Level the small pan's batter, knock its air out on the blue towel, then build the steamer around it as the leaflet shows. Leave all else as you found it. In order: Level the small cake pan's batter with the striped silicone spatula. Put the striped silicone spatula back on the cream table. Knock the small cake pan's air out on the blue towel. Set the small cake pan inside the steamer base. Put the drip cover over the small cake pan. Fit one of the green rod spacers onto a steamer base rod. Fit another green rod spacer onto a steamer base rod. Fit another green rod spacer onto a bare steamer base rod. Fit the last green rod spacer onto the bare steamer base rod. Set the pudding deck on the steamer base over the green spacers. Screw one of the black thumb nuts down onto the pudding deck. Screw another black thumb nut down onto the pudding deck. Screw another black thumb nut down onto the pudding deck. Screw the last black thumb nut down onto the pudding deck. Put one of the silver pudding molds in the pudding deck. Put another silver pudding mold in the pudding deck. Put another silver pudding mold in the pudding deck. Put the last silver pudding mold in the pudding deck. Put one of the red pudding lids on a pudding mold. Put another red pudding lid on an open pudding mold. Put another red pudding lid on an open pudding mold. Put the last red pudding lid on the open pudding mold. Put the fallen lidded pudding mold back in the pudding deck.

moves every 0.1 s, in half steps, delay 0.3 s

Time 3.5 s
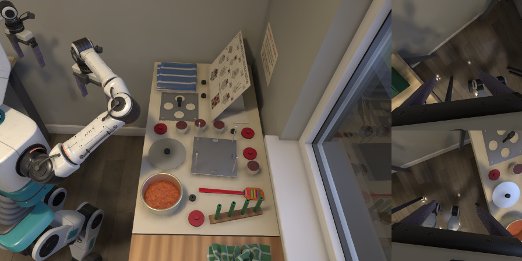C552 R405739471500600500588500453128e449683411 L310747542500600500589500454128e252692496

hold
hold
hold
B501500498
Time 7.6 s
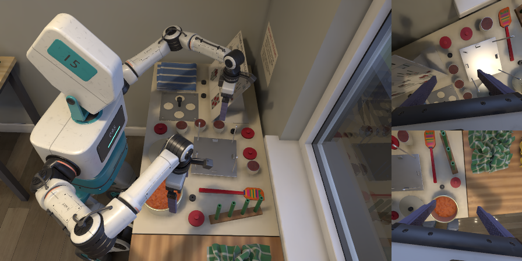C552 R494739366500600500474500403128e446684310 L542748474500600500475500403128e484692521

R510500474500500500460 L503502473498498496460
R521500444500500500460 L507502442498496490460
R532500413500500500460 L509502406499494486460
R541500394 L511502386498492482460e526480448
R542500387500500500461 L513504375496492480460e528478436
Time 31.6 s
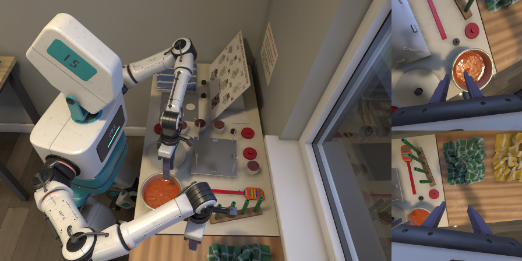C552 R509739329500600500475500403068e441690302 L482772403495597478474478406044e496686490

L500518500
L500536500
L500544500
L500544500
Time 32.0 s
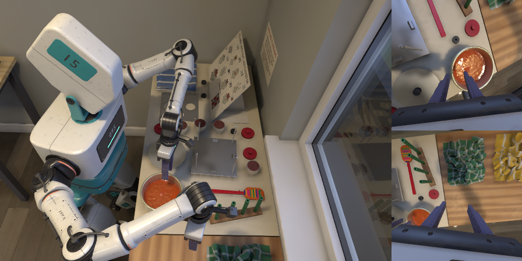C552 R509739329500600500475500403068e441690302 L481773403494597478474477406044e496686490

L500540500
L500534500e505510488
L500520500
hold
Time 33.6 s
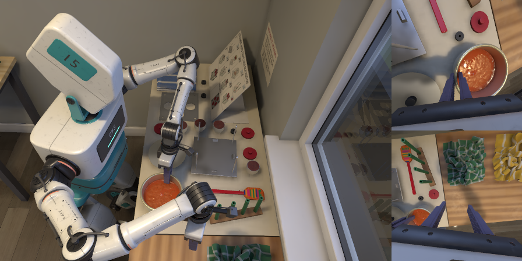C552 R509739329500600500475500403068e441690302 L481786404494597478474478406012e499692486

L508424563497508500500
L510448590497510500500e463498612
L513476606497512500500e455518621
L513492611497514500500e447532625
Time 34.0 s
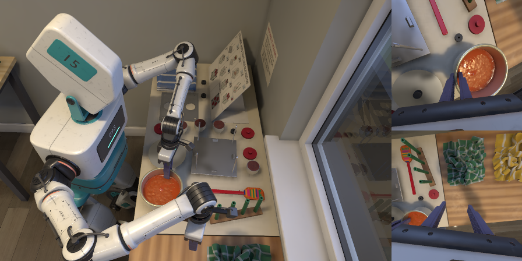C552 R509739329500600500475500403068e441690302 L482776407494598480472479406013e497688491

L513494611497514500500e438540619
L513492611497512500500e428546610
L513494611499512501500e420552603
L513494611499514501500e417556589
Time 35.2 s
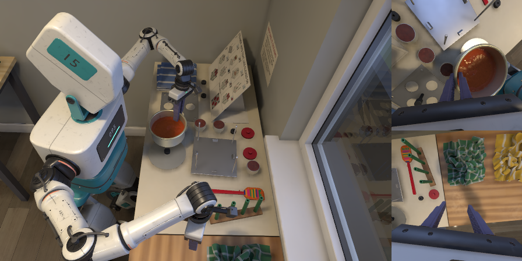C552 R509739329500600500475500403068e441689302 L489768474489598482446479418013e453714548

L512492613497514503500e466526505
L512492613499514501500e473516503
L512494613500514503500e478502504
L512494613500512503500e482482505
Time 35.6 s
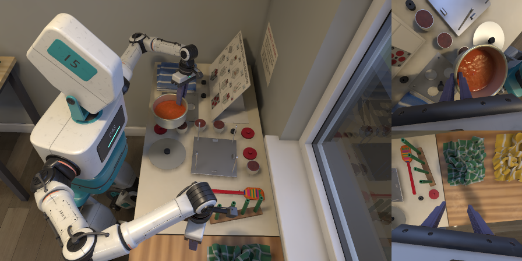C552 R509739329500600500475500403068e441690302 L492767501487598484437479425013e441723552

L512492613500512503500e492480503
L513490611499514501500e500476503
L514490613499514501500e506470503
L513492614500514503500e517470502
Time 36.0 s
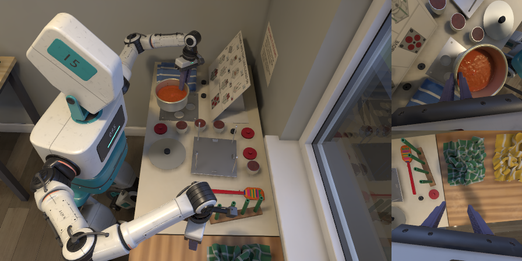C552 R509739329500600500475500403068e441690302 L494766525484598485429478433013e435724552

L513492611501514501500e527476497
Re501498501 L513492608501512501500e534478495
L513492603500512503500e545480489
L507498573500510503500e542490489
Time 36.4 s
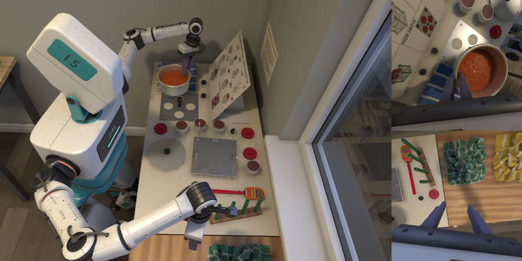C552 R509739329500600500475500403068e441690302 L497765547483598486423478440013e436718553

L504498541e526496492
L500498524500502503500e519500493
L500498518499502504500e522500493
L501500520499502504500e522500493
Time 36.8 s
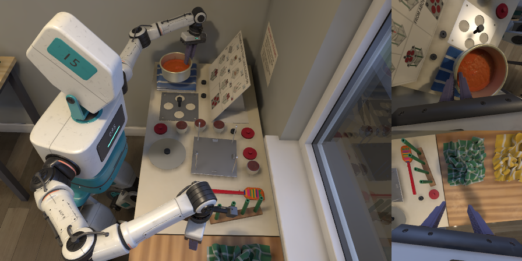C552 R509738329500600500475500403068e441689302 L500764570482598488417479448013e443715551

L501498520500502503500e522500493
L501496520500504503500e521500495
L500498518
L499516516
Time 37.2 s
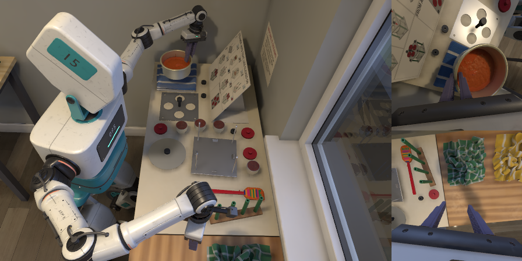C552 R509739329500600500475500403068e441689302 L500765576482598489416479450013e446715551

L499536513497502503500
L499532510
hold
hold
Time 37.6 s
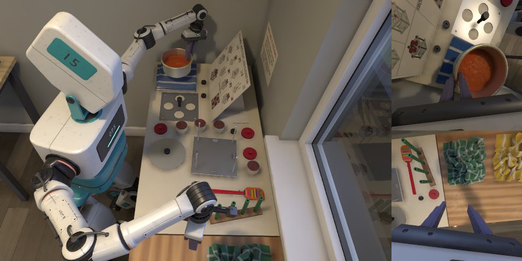C552 R509739329500600500475500403068e441689302 L501766580482598490415479451013e449715550

L497494497
L497500497500500503533
hold
hold
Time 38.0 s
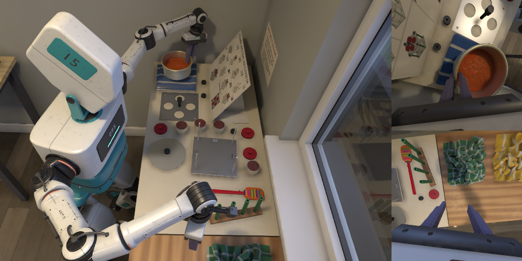C552 R509739329500600500475500403068e441689302 L501771581482598489415479452013e449715550

L497494497
hold
hold
hold
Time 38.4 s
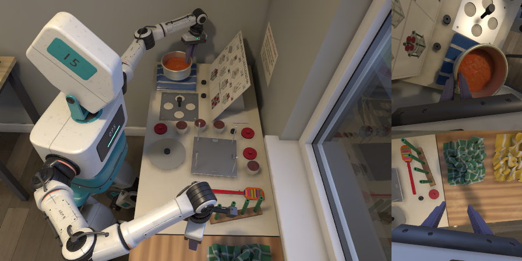C552 R509739329500600500475500403068e441689302 L501772581482598490415480452013e448715550

hold
hold
hold
hold
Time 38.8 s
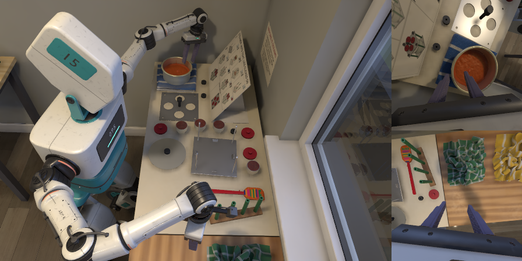C552 R509739329500600500475500403068e441689302 L500771581481598489415478452046e450715550

L500502500
L501520501
L501538501
L500546503
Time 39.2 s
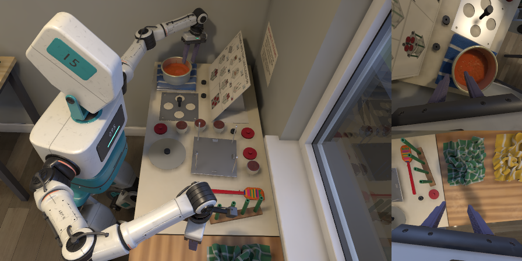C552 R509739329500600500475500403068e441689302 L500771581481598489415478452046e450715550

L500540503
L499524501
hold
hold
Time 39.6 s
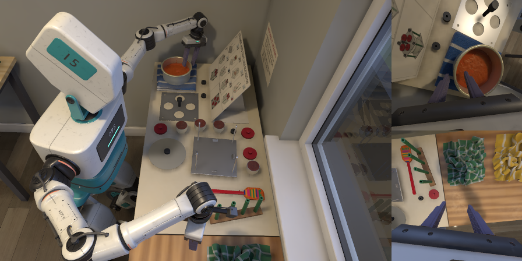C552 R509739329500600500475500403068e441689302 L501778581480597489415478452046e449716550

L501498499500500500460
L501500499500500500460
L500500500500500500460
hold
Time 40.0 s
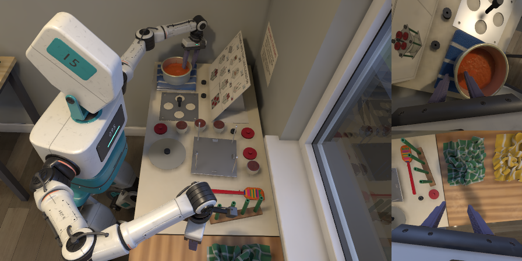C552 R509739329500600500475500403068e441689302 L500781582481598489415478452046e449716550

L500500500500500500460
hold
hold
hold
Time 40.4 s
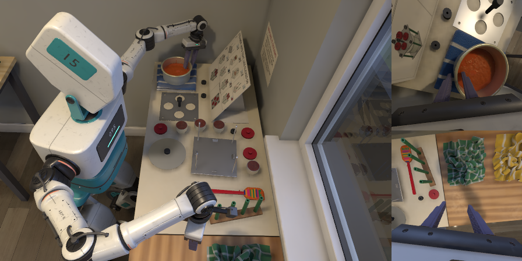C552 R509739329500600500475500403068e441689302 L500781582481598489415478452018e449716550

L500496500
L500478500
L500460500
L498452496
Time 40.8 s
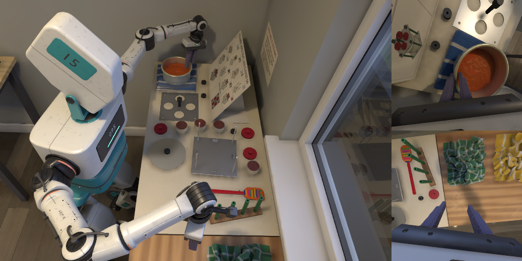C552 R509739329500600500475500403068e441689302 L500781581481598489415478452012e449716550

L497456495497500503533
L497472497
L499488499
hold
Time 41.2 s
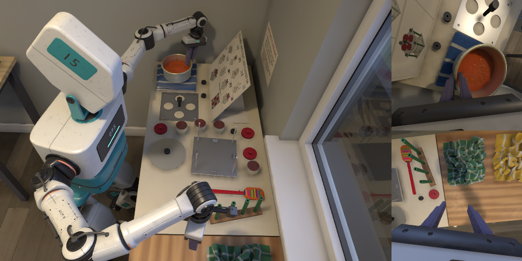C552 R509739329500600500475500403068e441689302 L501775582482598490415479452012e448715550

hold
hold
hold
hold
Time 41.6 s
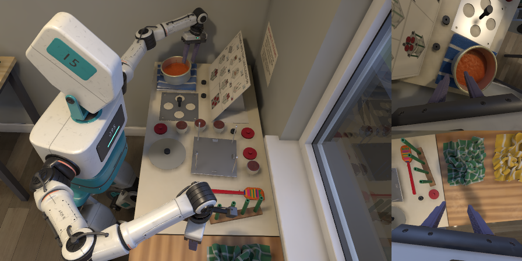C552 R509739329500600500475500403068e441689302 L500771581481598489415478452045e450715549

hold
hold
L504520498
L508540500
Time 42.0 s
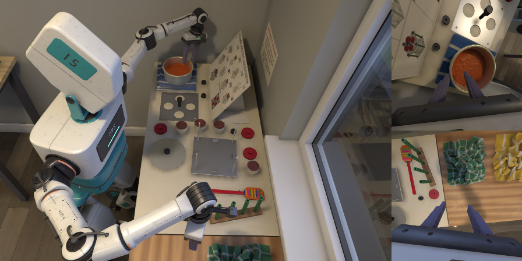C552 R509739329500600500475500403068e441689302 L500771581480597489415477452045e450715549

L509548502
L509540502
L504524501
hold
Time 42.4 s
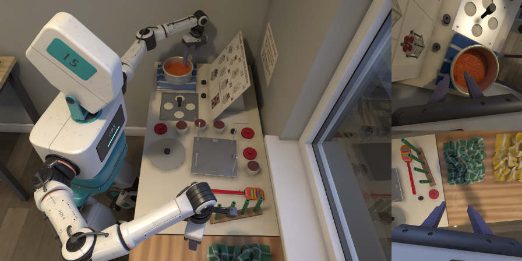C552 R509739329500600500475500403068e441689302 L501774581480597489415477452045e451716549

hold
L500498500500500500460
L500500500500500500460
L500500500500500500460
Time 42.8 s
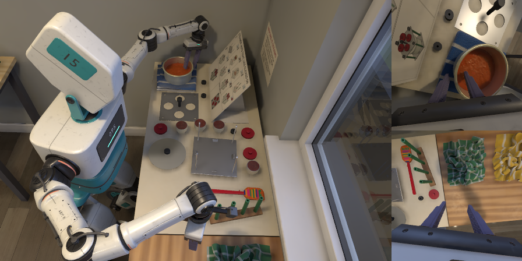C552 R509739329500600500475500403068e441689302 L502781581480597489415477452045e452716549

L499500501500500500460
L500500500500500500479
L500500500
L500496500
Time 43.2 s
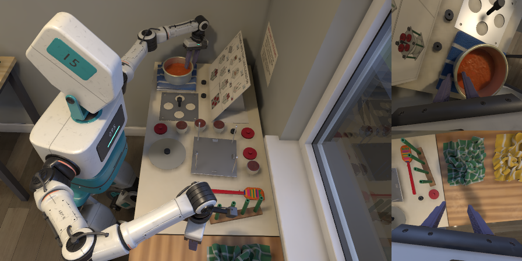C552 R509739329500600500475500403068e441689302 L502781581480597489415477452020e452716549

L496480499
L493462499
L489452498
L488454495497498503534
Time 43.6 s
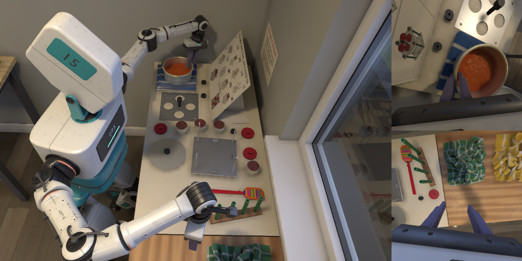C552 R509739329500600500475500403068e441689302 L502781581480597489415477452012e452716549

L493470496
L496488499499500501500
hold
hold
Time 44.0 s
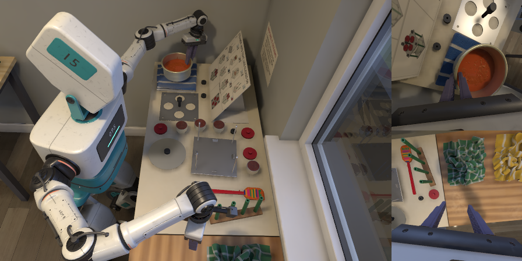C552 R509739329500600500475500403068e441689302 L501773581481598490415479452012e449715550

hold
hold
hold
L500502500
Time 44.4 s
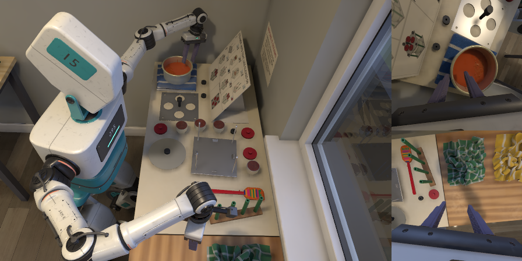C552 R509739329500600500475500403068e441689302 L500771581481598489415478452046e449715550

hold
hold
hold
hold
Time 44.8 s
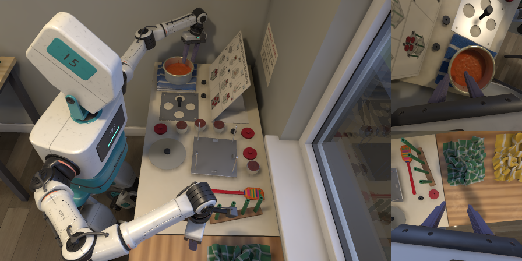C552 R509739329500600500475500403068e441689302 L500771581481598489415478452046e450715550

L501522501
L504542501
L501552501
L499558501499500504460
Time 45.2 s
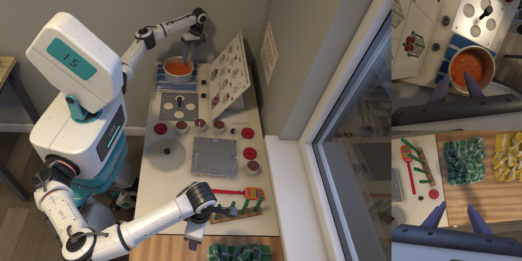C552 R509739329500600500475500403068e441689302 L500771581481598489415478452046e450715550

L494558500496500507460
L489548501496500510460
L497506500
hold
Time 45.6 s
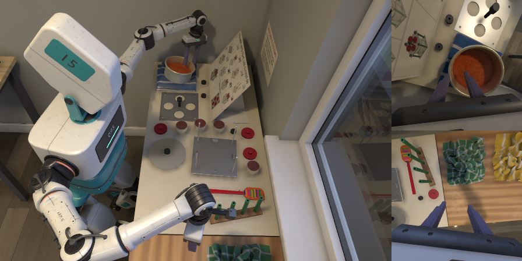C552 R508739328500600501475501403068e441689302 L502775582485598491415482451047e449715550

L503498500500502500470
hold
hold
L500496500
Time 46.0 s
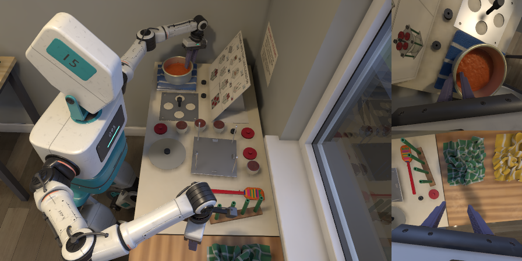C552 R509739329500600500475500403068e441689302 L501781581481597489415478451011e451716549

L497480500
L496460499500500500500
L493452496
L494454495499500501534
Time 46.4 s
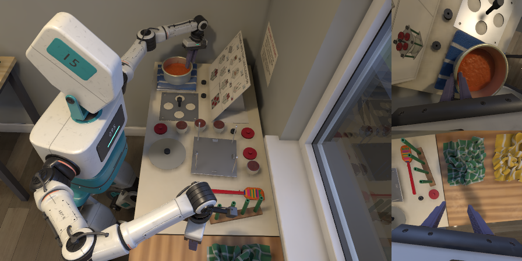C552 R509739329500600500475500403068e441689302 L501781582480597489415477452011e451716549

L496472496
L497488497
hold
hold
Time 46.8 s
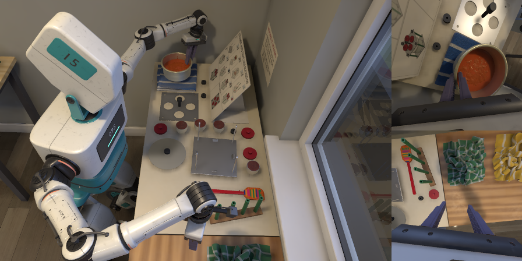C552 R509739329500600500475500403068e441689302 L501773581482598490415479452011e449715550

hold
hold
hold
hold
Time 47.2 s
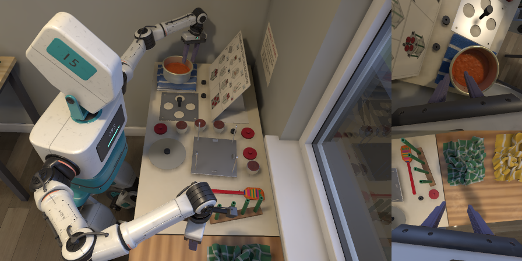C552 R509739329500600500475500403068e441689302 L500771581481598489415479452045e449715550

hold
hold
hold
L487490494
